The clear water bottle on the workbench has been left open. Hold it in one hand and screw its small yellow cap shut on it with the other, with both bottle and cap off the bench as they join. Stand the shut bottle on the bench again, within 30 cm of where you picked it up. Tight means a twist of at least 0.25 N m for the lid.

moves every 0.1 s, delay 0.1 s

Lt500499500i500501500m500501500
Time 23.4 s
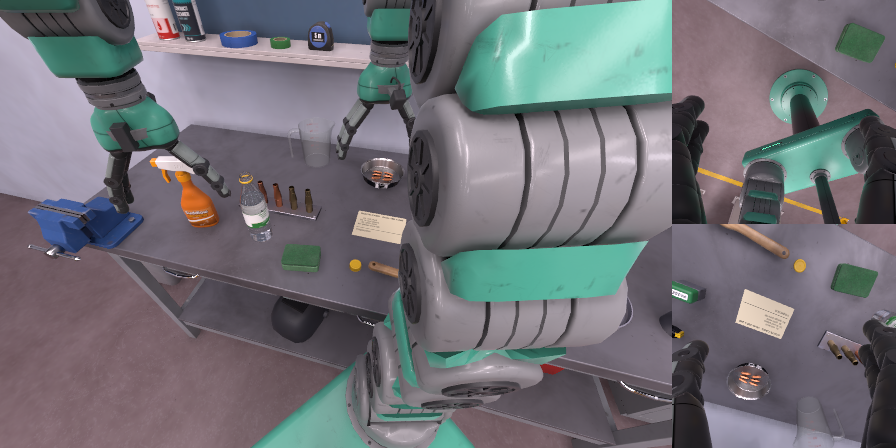C546 R524570370500600500402500483126t500425646i512574647m488574647e525496307 L439570333500600500599500517126t500575645i512426647m488426647e440500270

R499502498500499500500t500506500i500494500m500494500 L499501500501501499500t500494500i500506500m500506500
R498504495500497500500t500512500i500489500m500489500 L498503502504503499500t500488500i500512500m500512500
R497508491500493500500t500511500i500489500m500489500 L495506505508505498500t500488500i500512500m500512500
R495513487500490500500t500510499i500490499m500490499 L493508508511507496500t500490500i500510500m500510500
R493516486500489500500t500507500i500489500m500489500 L491510509513508495500t500498501i500502501m500502501
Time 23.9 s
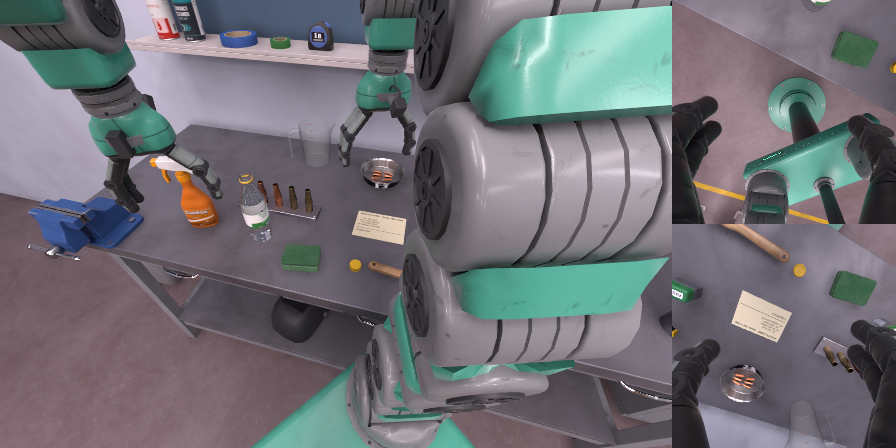C546 R523573367500600500403500475109t500436646i512562647m488562647e526497305 L437572335503600508599496511108t500563646i512438647m488438647e438500267

R494519486500488500500t500506500i500489500m500489500 L490512510515509495500t500486502i500511502m500511502
R495521488500487500500t500505500i500488500m500488500 L490512510516510495500t500502499i500501499m500501499
R495522488499487500500t500506500i500489500m500489500 L491512510516510495500t500500499i500501499m500501499
R495523489500487500500t500507500i500489500m500489500 L491512511516510494500t500498499i500502499m500502499
R496522492500487500500t500508500i500488500m500488500 L492512511517510494500t500481500i500514500m500514500
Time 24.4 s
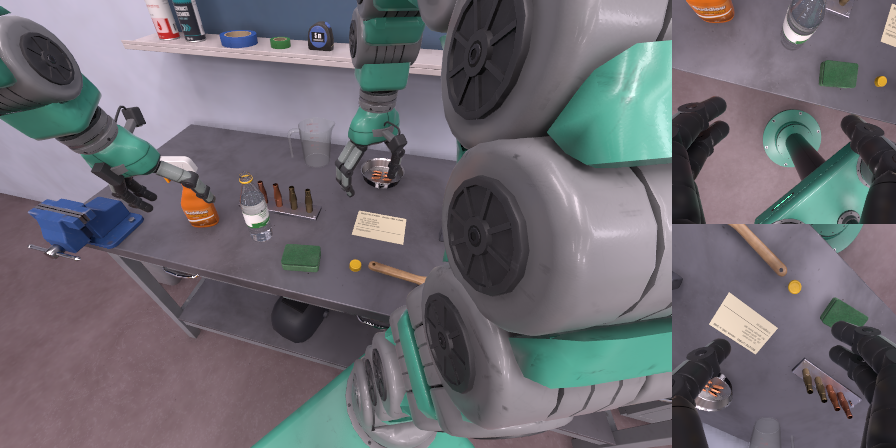C546 R519585360500600499412500453083t500446646i512546647m488546647e528500300 L433579341517593532598485491099t500559646i512443647m488443647e423504257

R497524492500487500500t500509500i500490500m500490500e504507499 L492513511517509495500t500501500i500498500m500498500
R497525493500487500500t500509500i500495500m500495500e503507499 L492513512516509495500t500506499
R497524494500487500500t500509500i500496500m500496500e505507501 L492514512516510494500t500511499
R498525495500487500500t500509500e506508504 L493515511516510494500
R498524496500487500500t500503499i500496499m500496499e506508505 L493513512516510495500
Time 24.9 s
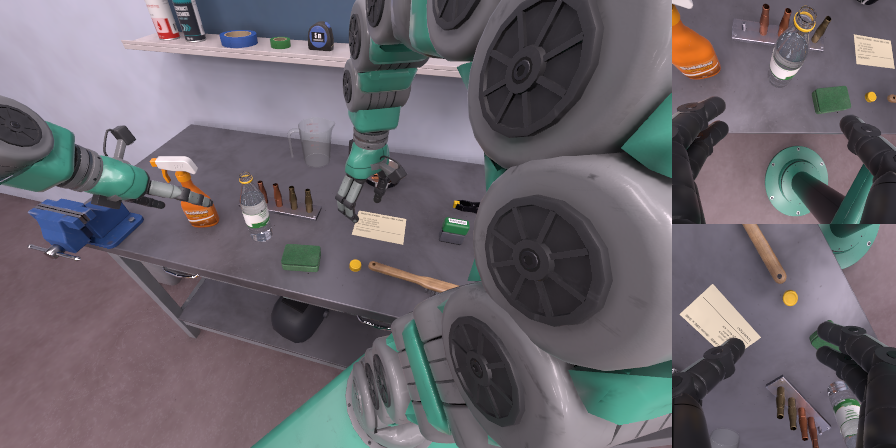C546 R518599356500600499426499432060t500459646i512535647m488535647e531504299 L429586348535577553593481467099t500558646i512443647m488443647e402516249

R498525495500487500500t500513498i500488498m500488498e506508506 L494514513516510495500
R499525496500487500500t500503500i500500499m500500499e505509507 L495515512515510495500
R499525497500487500500t500509499i500496500m500496500e505509508 L496514513515509495500e470544502
R499525498500487500500t500497501i500506501m500506501e505509509 L497514514515509494500e474542504
R499525498500487500500e504510510 L498515513515510494500e477540508
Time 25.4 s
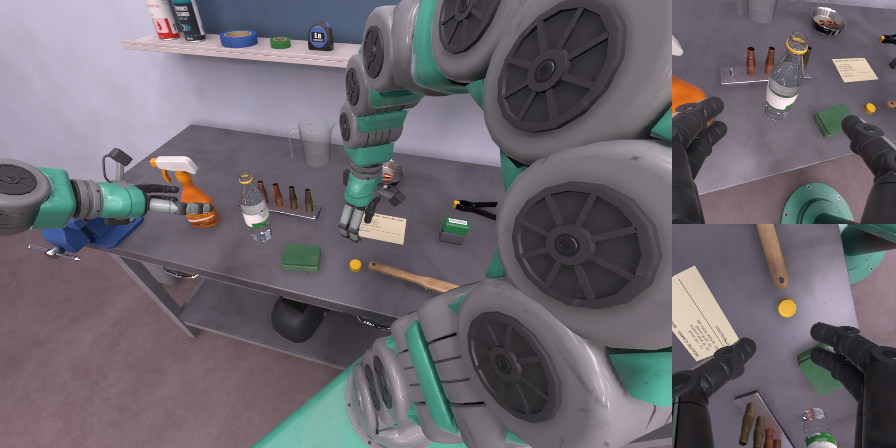C546 R517613354500600499446499416044t500469645i512530646m488530646e534509303 L428593355553556564582484445100t500559646i512442647m488442647e382540248

R500525499500487500500e503510511 L500514513515510495500e482533511
R499525499500487500500 L502514514515509495500e486527516
R500525498500488500500 L504512513515509495500e488523519
R500523499501488501500 L505512512514509496500e490521521
R500518500500490501500 L506509510512508497500e493517519
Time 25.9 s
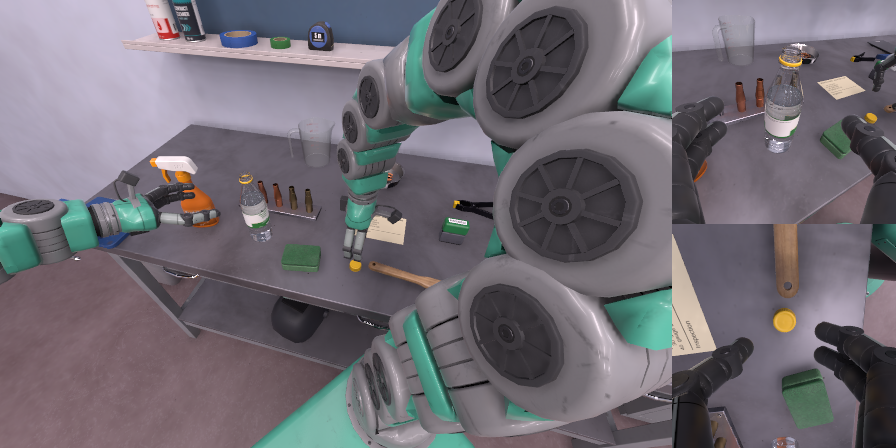C546 R516627353500600498468498405052t500465646i512534647m488534647e535514310 L429600362570530565570494428100t500559646i512442647m488442647e373557256

R500513500500493500500 L505506507508505498500e496512515
R500507500 L503502504505503499500e498507508
R500503500500499500500
hold
hold
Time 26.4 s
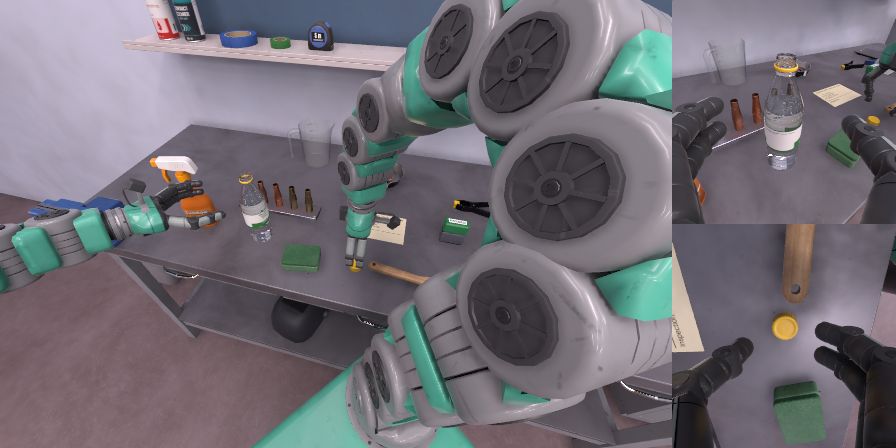C546 R516632353500600498476498403052t500465646i512534647m488534647e536517314 L431602365575521563564501424100t500559646i512442647m488442647e371563263

L501502500t500499500
R499503499 L504507503t500498500
R499507499501500500500t500501500 L508514506t500492500i500505500m500505500e502503512
R499512500i500499500m500499500 L514521511t500496500i500504500m500504500e504504520
R498515500501500500500t500503500i500497500m500497500 L518526515t500497500e507509525
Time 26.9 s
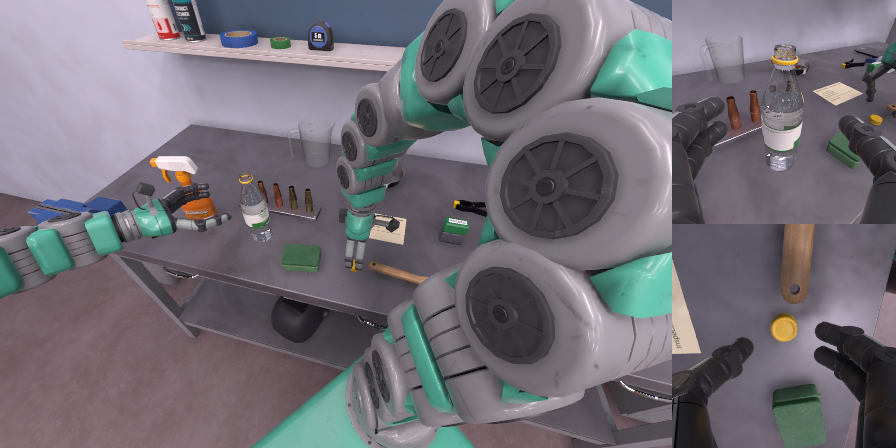C546 R516634353500600499476499403052t500465646i512534647m488534647e535518315 L434606367575521563564500423094t500554646i512444647m488444647e371565265

R498515501t500504499i500498500m500498500 L522524518i500504500m500504500e510509528
R499515500t500510498i500493499m500493499 L523521520t500497500i500504500m500504500e513506530
R500514500t500501500i500499500m500499500 L523516519t500499500i500504500m500504500e515504528
R500511500501500501500t500507499i500494499m500494499 L520509516t500498500i500504500m500504500e514501523
R500508500t500499501i500499501m500499501 L515504512t500498500i500504500m500504500e511499516
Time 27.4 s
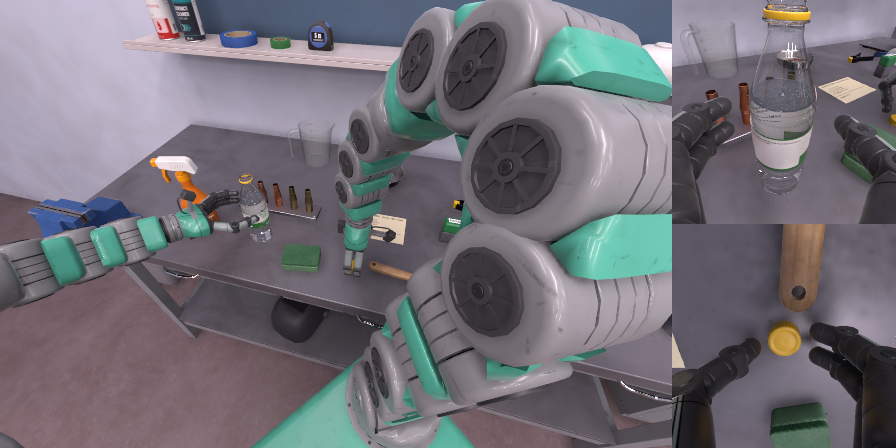C546 R516643353501600500476500403041t500471645i512529646m488529646e532521319 L446618377575521563564500423086t500552646i512449647m488449647e377569281

R500506499t500504500i500497500m500497500 L511502509t500497500i500504500m500504500e508499511
Rt500498501i500500501m500500501 Lt500497500i500504500m500504500e504499506
L501501501t500497500
Rt500497500i500501500m500501500 Lt500497500
Ri500501500m500501500 Lt500497500i500503500m500503500
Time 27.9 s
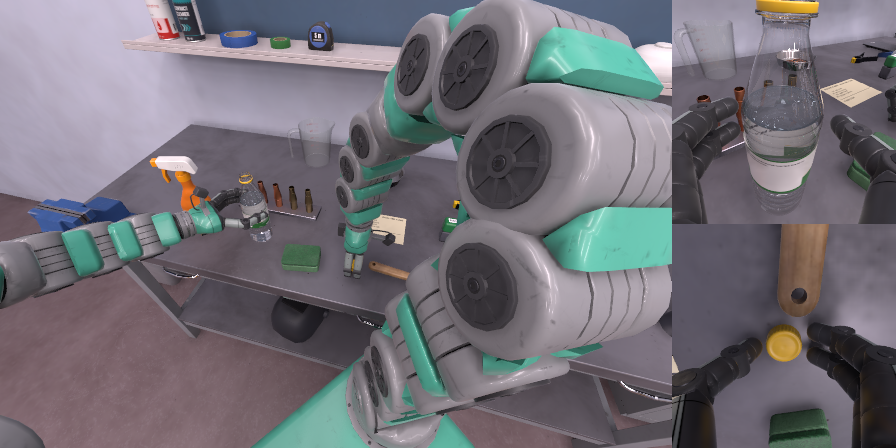C546 R516644353500600500476500403038t500472646i512527647m488527647e532523321 L449619380575521563564500423077t500548646i512454647m488454647e381568286

Rt500503500i500497500m500497500 Lt500500499i500502500m500502500
Rt500509500i500492500m500492500 Lt500495500i500507500m500507500
Rt500512500i500489500m500489500 Lt500490500i500511500m500511500
Rt500508500i500492500m500492500 Lt500489500i500512500m500512500
Rt500512495i500491497m500491497 Lt500488500i500501500m500506500
Rt500524488i500482493m500483493 L501500500t500494499i500505499m500505499
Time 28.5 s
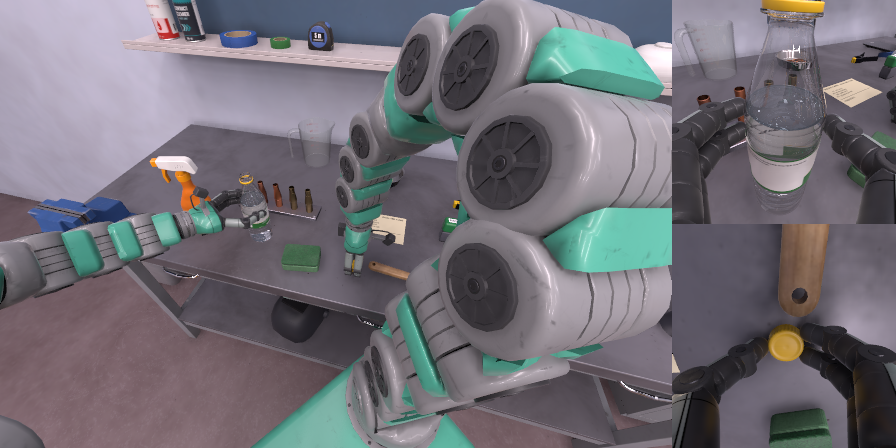C546 R516644353500600500476500403025t500479646i512521647m488520647e532523320 L449619380575521563564501423059t500539646i512463647m488463647e381568286

Rt500532482i500475489m500476489 Lt500480495i500516496m500516496
Ri500475489 Lt500469490i500528493m500527493
R500499501t500530484i500473489m500475489 Lt500467489i500528493m500528493
R500492501 L500499500t500465488i500531492m500531492
R499482500 L500498500e501495502
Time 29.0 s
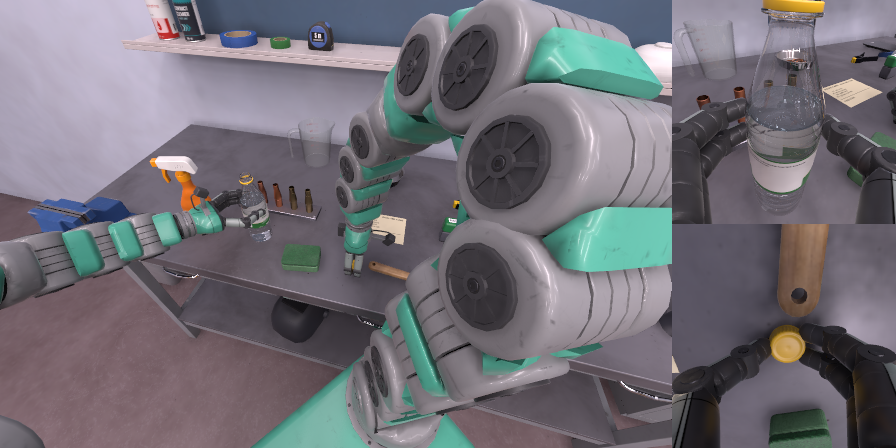C546 R516644353500600500476500403021t500482644i512520646m488519646e532523321 L450619380575521563564501423053t500536645i512465646m488465646e381569286

R498469500 L500496500i500529492
R497459501500499500500 L500495500t500466488i500528492m500528492
R495452503 L499493500
R493449504499498499500e505481482 L499492499t500467489i500527493m500527493
R489449505499497500500e501481487 L500491499
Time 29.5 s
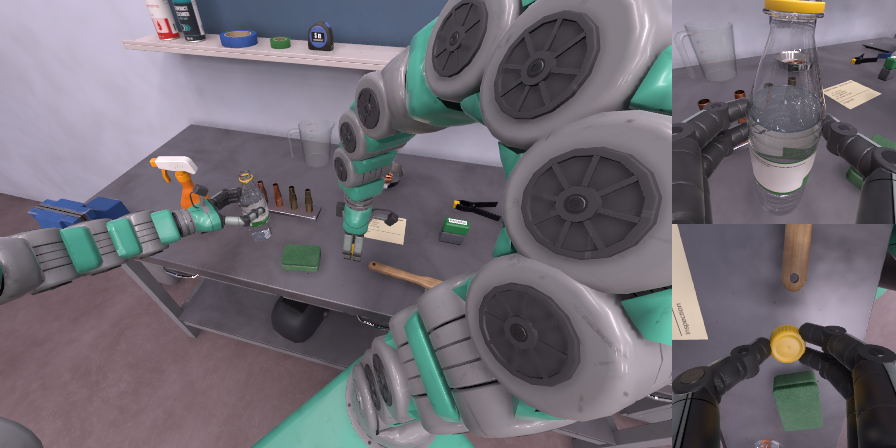C546 R514626354500600501477501403021t500482644i512520646m488519646e537515310 L450617380575521563564500423052t500536645i512466646m488466646e382566286

R486450506499497500500 L500492500
R483451508500497500500 L500492500t500468490i500526493m500526493
R479453509500497499500 L500492500
R476455510499497499500 L500492500
R472457512499498500500 L500492500
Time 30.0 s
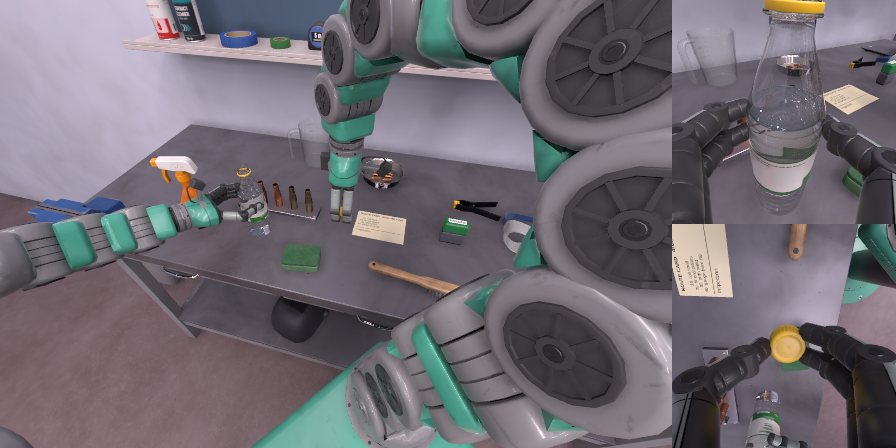C546 R506598357500600501483501402021t500482644i512520646m488519646e536505305 L450613380575521563564500423052t500536645i512466646m488466646e382563285

R468461514500498500500e475487511 L499492500
R464464515500497500500e469489514 L499492500500500499500
R460469517499497500500 L500492500
R457474518500497500500 L500493500
R454480519501497500500 L499493500
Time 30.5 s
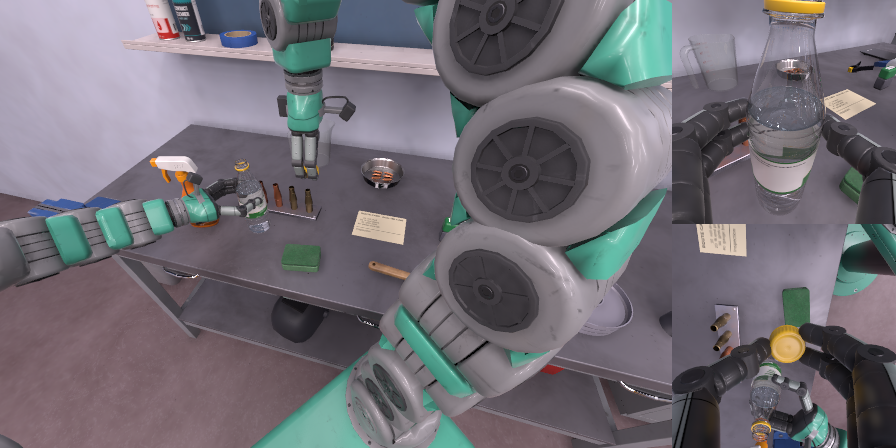C546 R488576364500600500487500401021t500482644i512520646m488519646e522499312 L450609380575521563564500423052t500536645i512466646m488466646e383560285

R453486519500497500500 L499493500
R451492521 L500493500
R451497521501498500500t500529485i500473488m500474489 L500494500
R456502519501497501500 L500496500
R463504515
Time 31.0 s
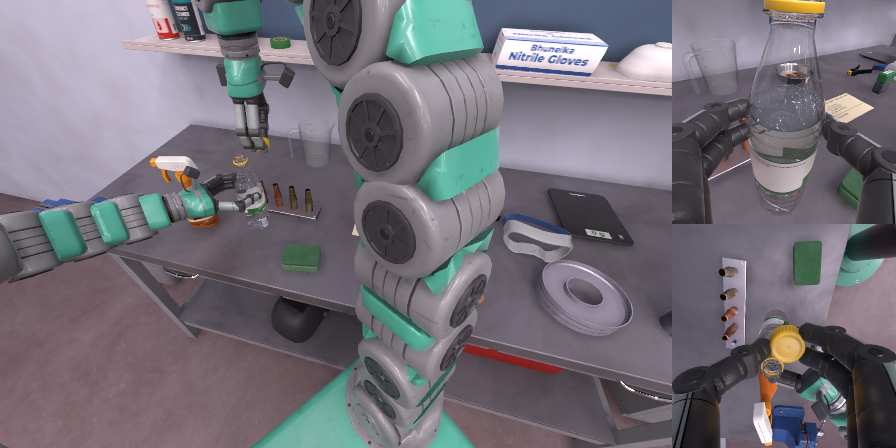C546 R463569375501600500492500400021t500482644i512520646m488519646e501500326 L450605380575520563564500423052t500536645i512466646m488466646e384557284

R473505511500499501500 L499499500
R482505507500499500500 L499499500
R491503504501499500500
R497501501
hold
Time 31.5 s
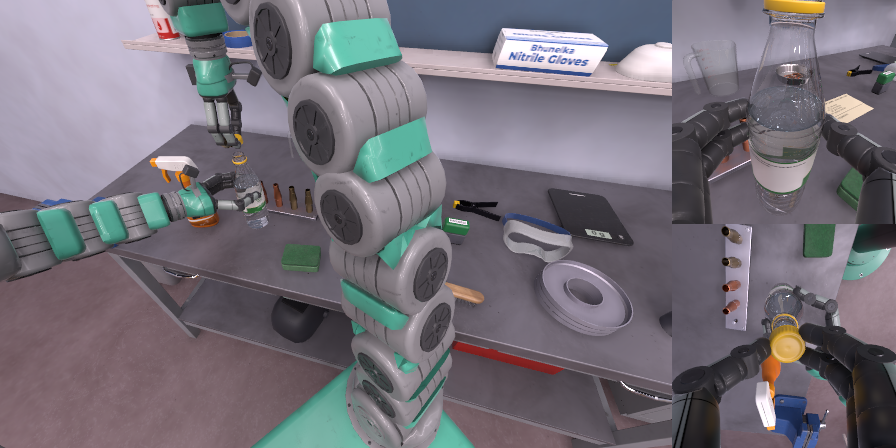C546 R450571381501600500495500400021t500482644i512520646m488519646e490505333 L449605380575520563564500423052t500536645i512466646m488466646e384557284

hold
R499504501
R499509501
R499512501
R499513501
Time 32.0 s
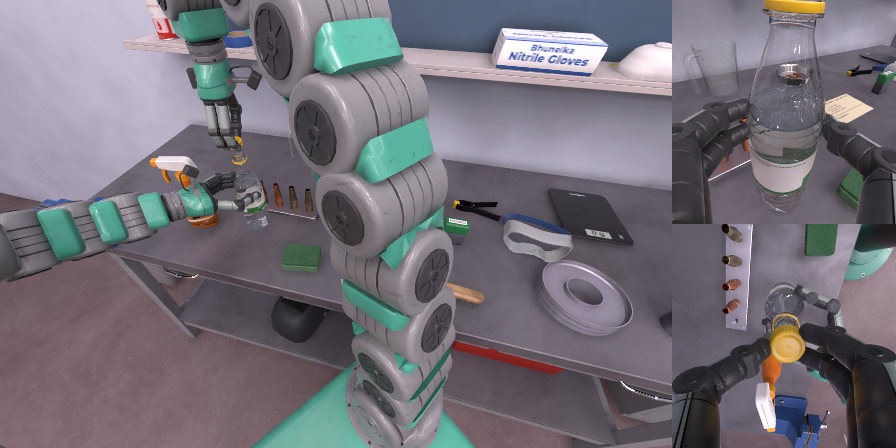C546 R450573381500600500495500400021t500482644i512520646m488519646e490505333 L449605380575520563564500423052t500536645i512466646m488466646e384557284

R500512500
R500510499
R500507500
R500505501
R500504501
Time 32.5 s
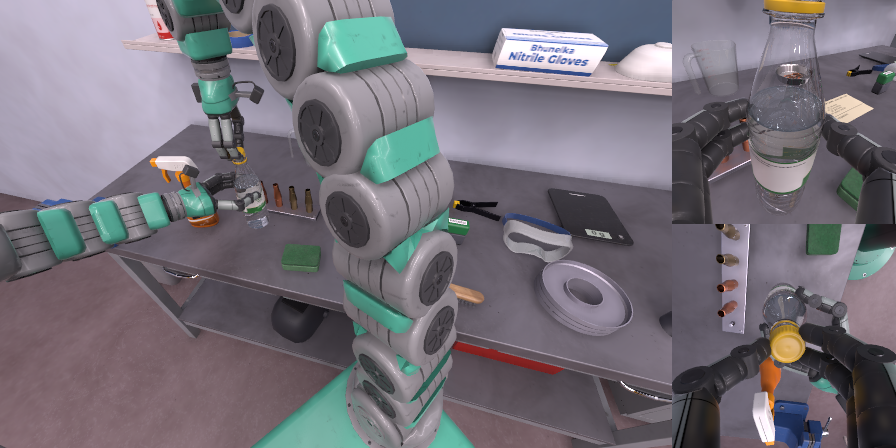C546 R450579381500600500495500400021t500482644i512520646m488519646e490506333 L449605380575520563564500423052t500536645i512466646m488466646e384557284

R500504500t500529486i500472487m500474488
hold
hold
R500501500500512500500
R500501500500525500500
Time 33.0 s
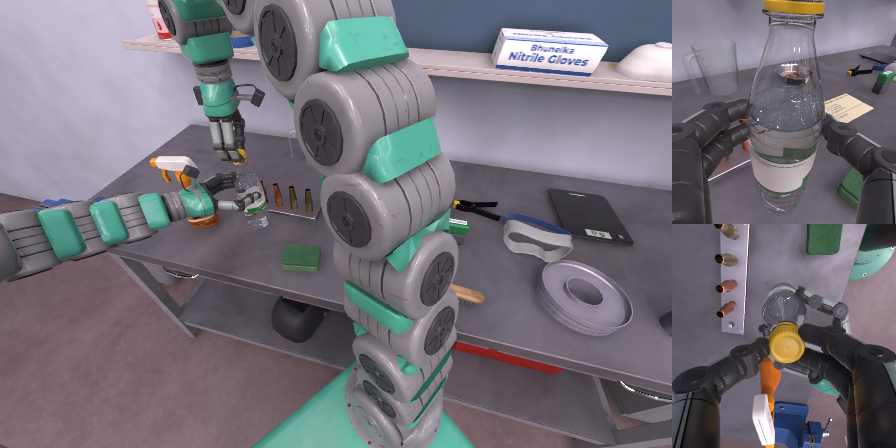C546 R450580381500600500495500400021t500481644i512519646m488519645e490506333 L449605380575521563564500423053t500536645i512466646m488466646e384557284

R500502500500537500500
R501502500501546500500
R501501500501551500500
R501501499500552500500
R501502499500551500500t500530485i500474488m500476490
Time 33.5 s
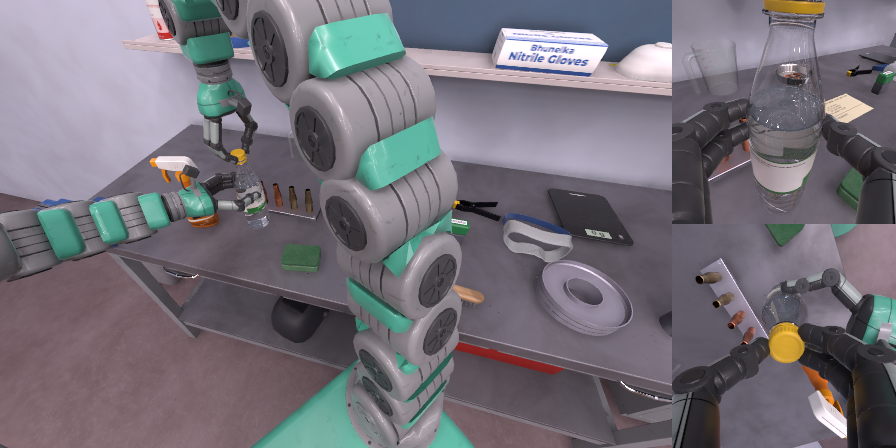C546 R450580381500600501430501428021t500481644i512519646m488518645e489506331 L449605380575520563564500423052t500536645i512466646m488466646e384557284

R500501499500551500500
R500501499500551500500
R500501499500551501500
R500501499500551501500
R500501499500551500500
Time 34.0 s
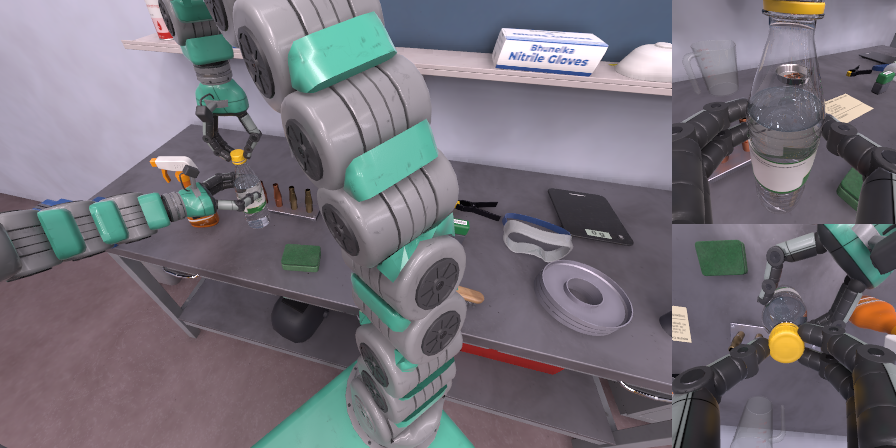C546 R450580380500600500402500517021t500481644i512519646m488518645e487506329 L449605380575520563564500423053t500536645i512466646m488466646e384557284

R499501499500551500500
R499500499500551500500
R499500499499551500500
R499500500500551500500
R499500500500550500500
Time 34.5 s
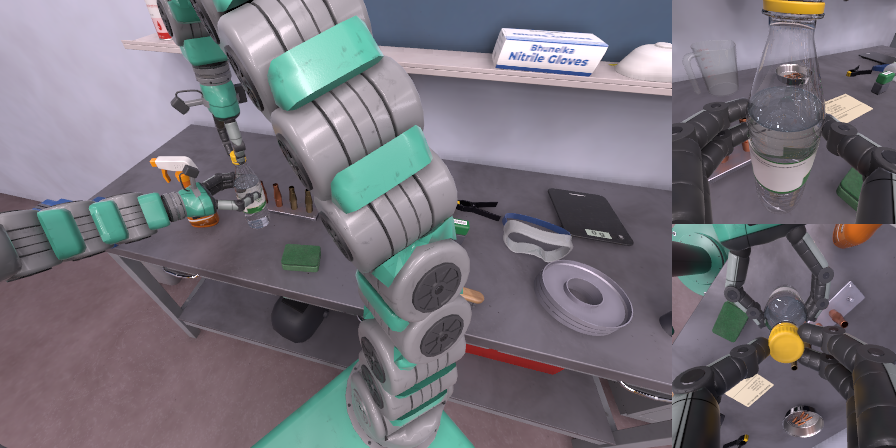C546 R450580380500600500459500591021t500481645i512519646m488518645e484507327 L449605380575520563564500423053t500536645i512466646m488466647e384557284

R498500500500550501500
R499500500500551501500
R499500500500551500500
R499500500500551500500
R499500501500551501500
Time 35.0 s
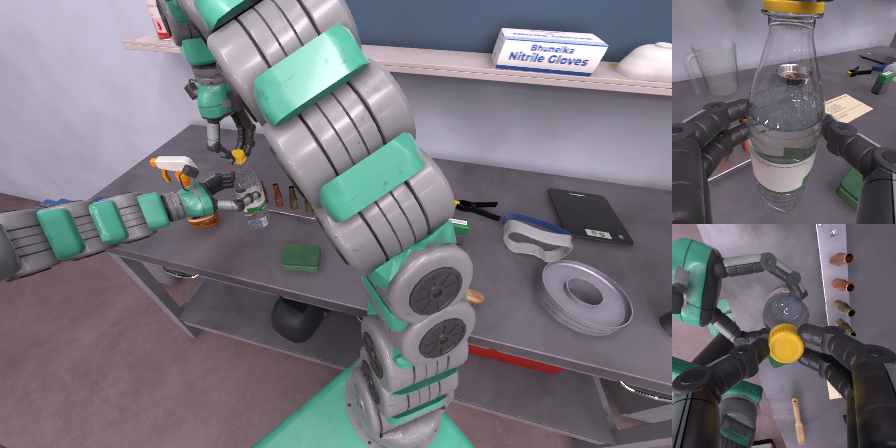C546 R449580380500600501552499585021t500481645i512519645m488518645e482509326 L449605380575520563564499423052t500535645i512466646m488466646e384557284

R499500501499551501500
R499500501499550500500
R500500501500546500500
R500500501500540500500
R500500500500533501500
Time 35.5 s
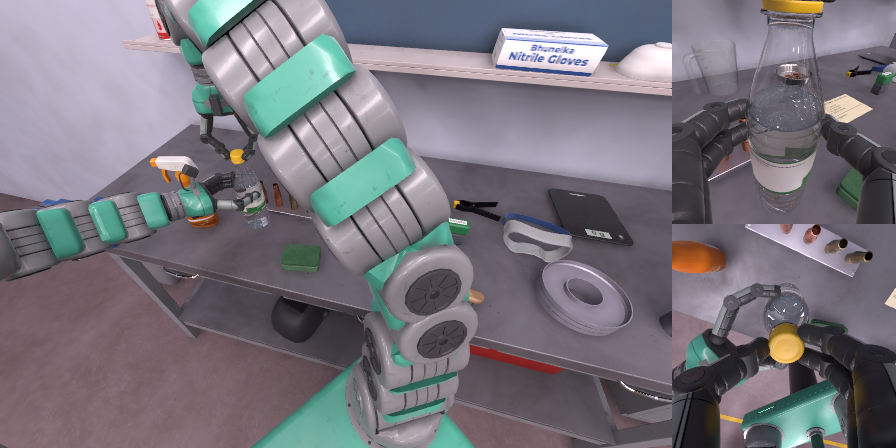C546 R449580380500600500600499508021t500481645i512519645m488519645e481510326 L449605380575520563564499423053t500535645i512466646m488466647e384557284

R500500501500527501500
R500499501500516500500
R500499500500506500500 Lt500470491m500528492
hold
hold
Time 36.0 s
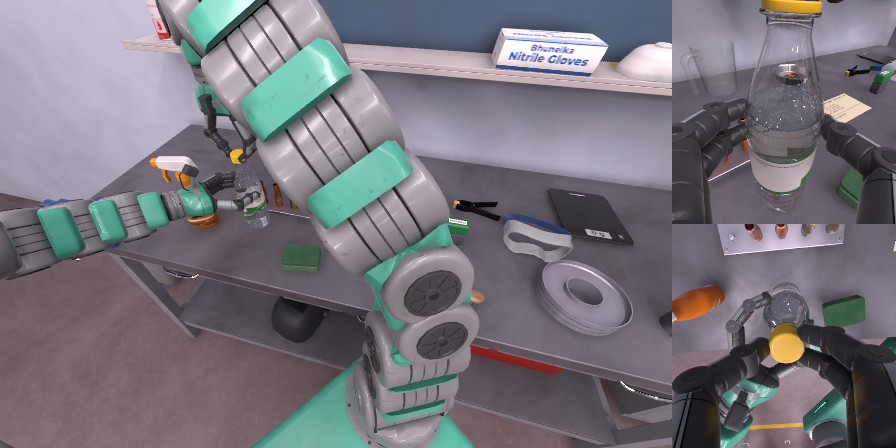C546 R449580381500600500596500470021t500481645i512519645m488519646e481511326 L449605380576520562563500423052t500535645i512465647m488465647e384556284

Rt500524489i500481492m500481492
Rt500508497i500493498m500493498
Rt500499500i500501500m500501500
Rt500499500i500501500m500501500
R500500500t500499500i500502500m500501500
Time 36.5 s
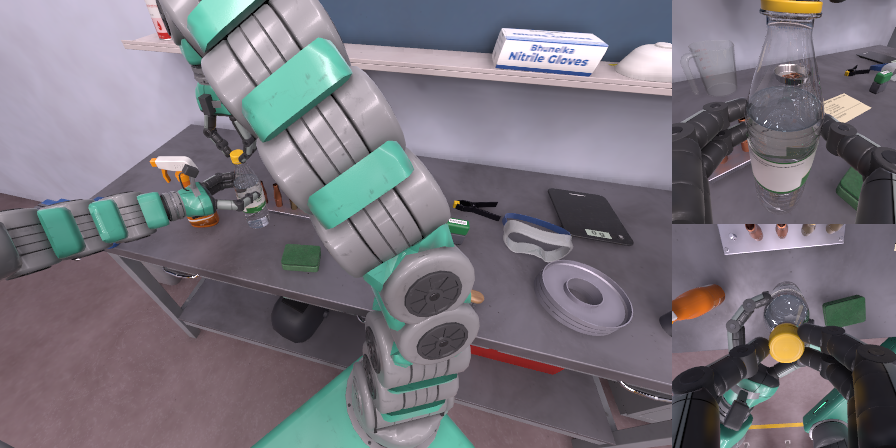C546 R449580380500600500596500470023t500480645i512519646m488521646e481510326 L449605380576520562563500423053t500535645i512465647m488465647e384557284

Rt500499500i500502500m500501500
Rt500499500i500502500 L500499500500499501500
Rt500499500
R500499500t500498500i500502500 L500500500
R501494500t500491500i500508500m500508499 L500504500
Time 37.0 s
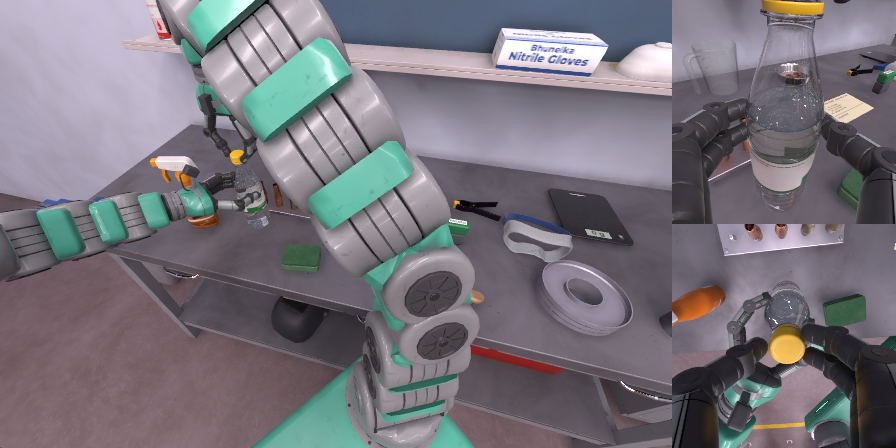C546 R449580381500600500595500469028t500477645i512522646m488523646e481510326 L449605380575521563564500424053t500535645i512465647m488465647e384557284

R503488499t500490501i500510501m500511500 L500509500
R509483496t500491500m500509500 L500512500
R515481493 L500513500
R520484491e509493488 L500513500
R523489490t500499500i500501500e509494486 L500513499
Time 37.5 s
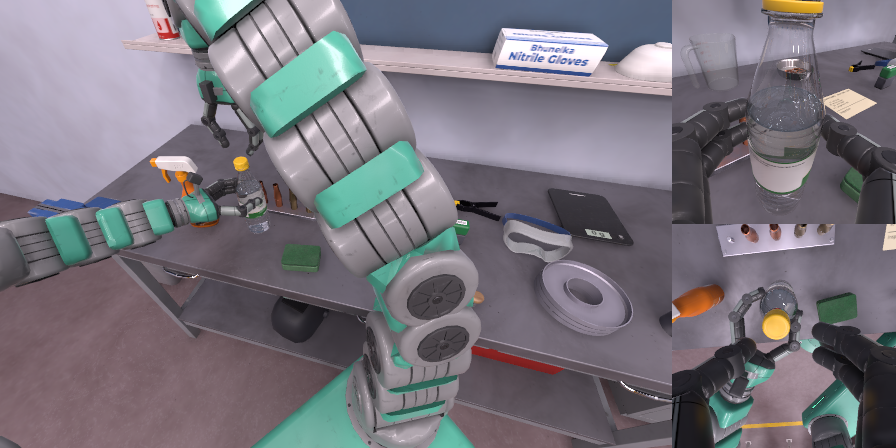C546 R453573379500600501595501469048t500467645i512532647m488533646e484507324 L449610380575521563565500424053t500535645i512466647m488466647e383561285

R525493490i500501500e511492485 L500512499
R526494489 L500511500
R525497489 L500509500
R523498490 L500507500
R517499492 L500505500
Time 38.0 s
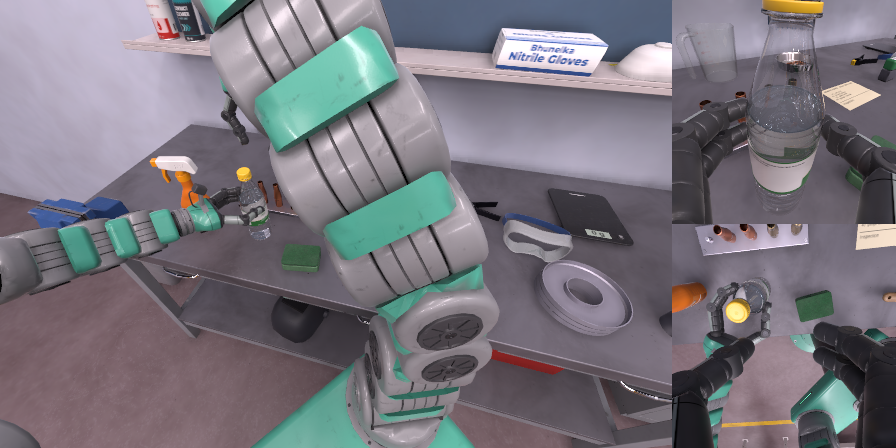C546 R466569373499600501595501469050t500466645i512533647m488533646e490503315 L449617380575521563565500424053t500535645i512466647m488466647e381566286

R511500495 L500503500
R506500498
hold
L501500500
hold
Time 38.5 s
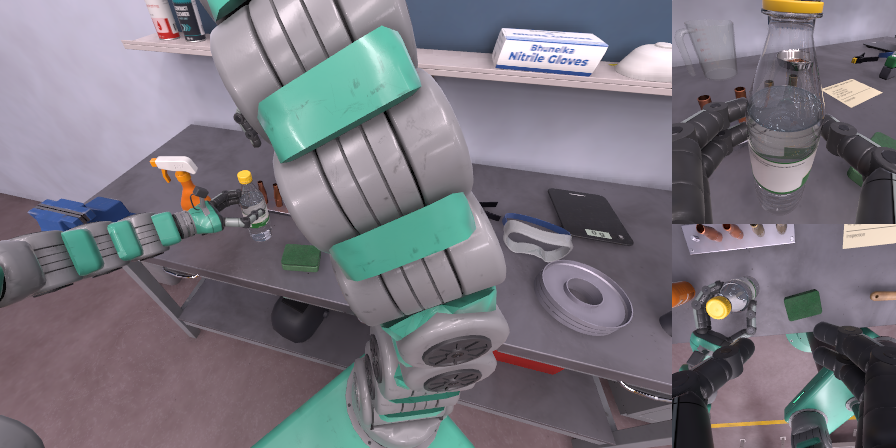C546 R472569370500600500595500469050t500466645i512533647m488533646e493502311 L449618380575521563565500424053t500535645i512466647m488466647e381568286

hold
hold
L500500500t500484497i500514497m500514497
Lt500499500i500501500m500501500
Lt500501500i500499500m500499500
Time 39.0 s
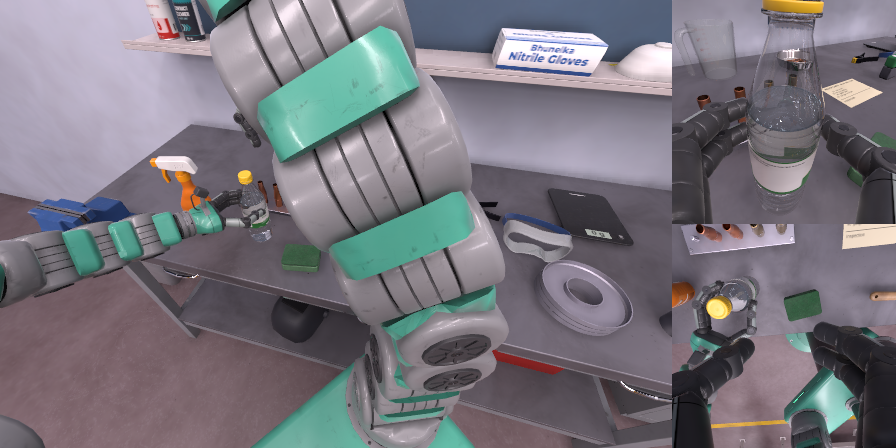C546 R472569370500600500595500469050t500466645i512533647m488533646e492502311 L450619380575521563565500424053t500535645i512465647m488465647e381568286

Lt500501500i500499500m500499500
Lt500501500i500499500m500499500
Lt500501500i500498500m500498500
Lt500506500i500494500m500493500
Lt500507500i500493500
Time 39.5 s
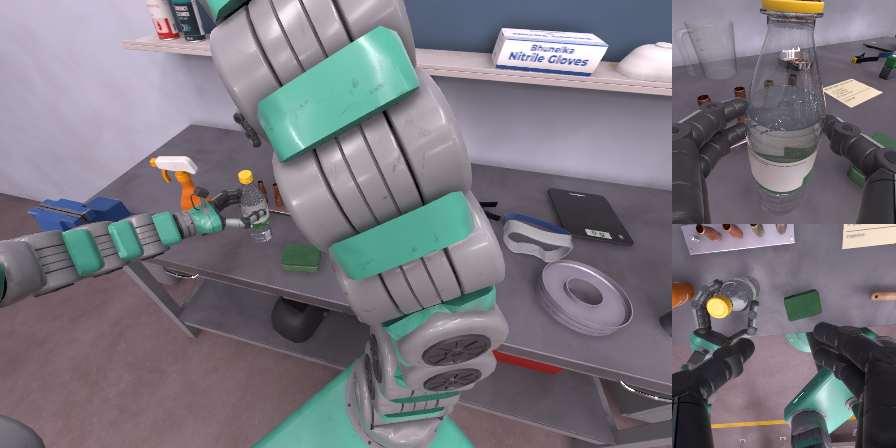C546 R472569370500600500595500469050t500466645i512533647m488533646e492502311 L450619380575521563565500424060t500539645i512462647m488462647e381568286

Lt500504500
Li500498499m500499499
L497500498t500504501i500496500m500496500
L494500494t500510500i500491500m500490500
L489499490t500512500i500489500m500489500
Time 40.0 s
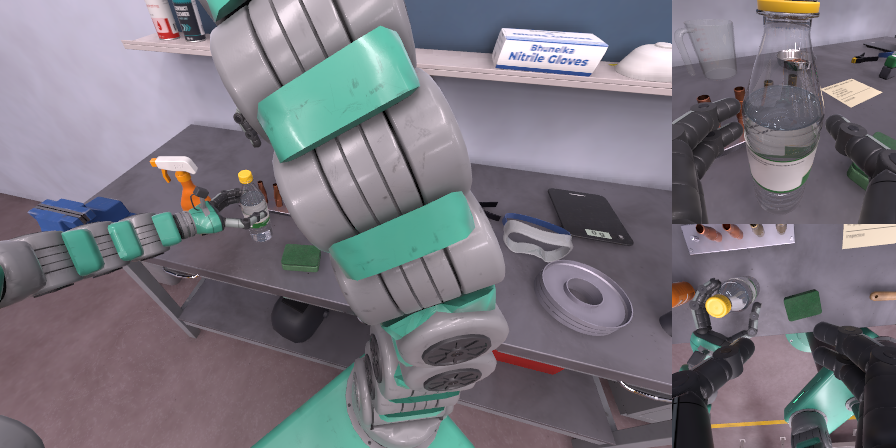C546 R472569370500600500595500469050t500466645i512533647m488533646e492502311 L449619380575521563565500424072t500545645i512455646m488456647e381568286

L483498485
L478495481t500504500
L473492477m500498500
L472488476
L473485478
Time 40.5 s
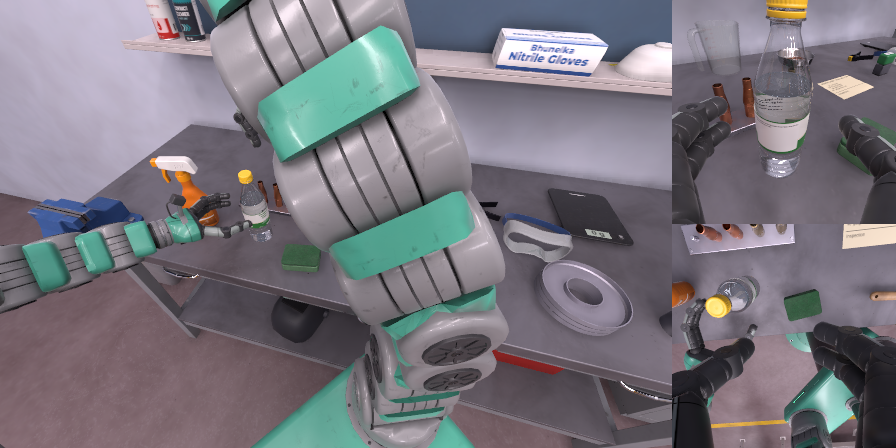C546 R472569370500600500595500469050t500466645i512533647m488533646e492502311 L439616371574521564565500424094t500556646i512445647m488445647e374565276

L478486483
L484488488
L490493493
hold
L499500500
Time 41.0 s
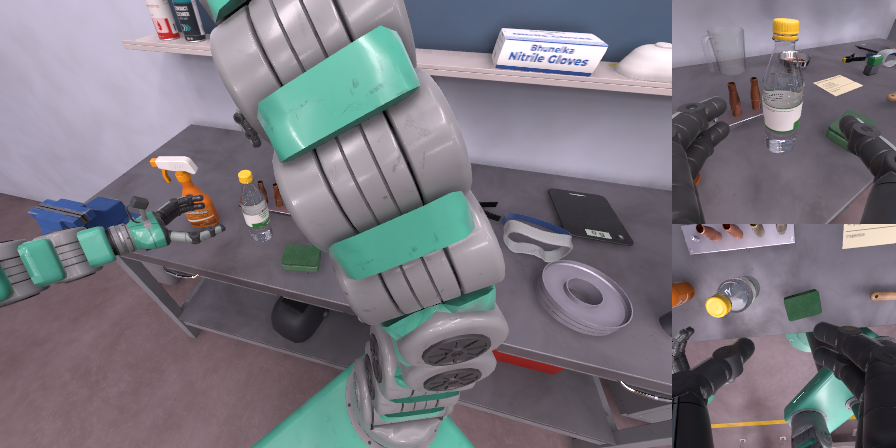C546 R472569370500600500595500469050t500466645i512533647m488533646e492502311 L429610362574521563565500424095t500556646i512445647m488445647e370559266

hold
hold
hold
hold
hold
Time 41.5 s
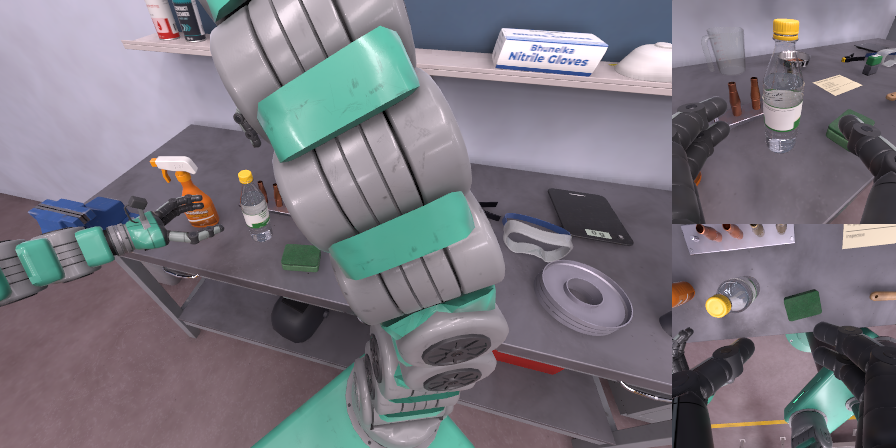C546 R472569370500600500595500469050t500466645i512533647m488533646e492502311 L429610362575521563565500424095t500556646i512445647m488445647e370559267

hold
hold
hold
hold
hold
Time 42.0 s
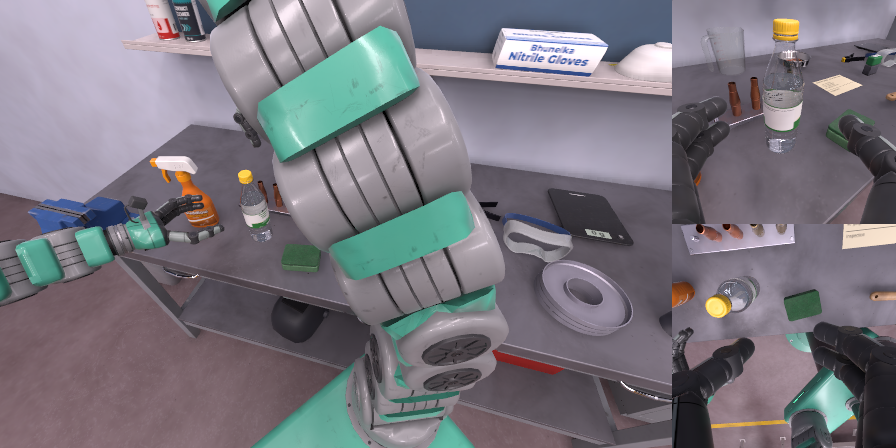C546 R472569370500600500595500469050t500466645i512533647m488533646e492502311 L429610362575521563565500424095t500556646i512445647m488445647e370559267

done
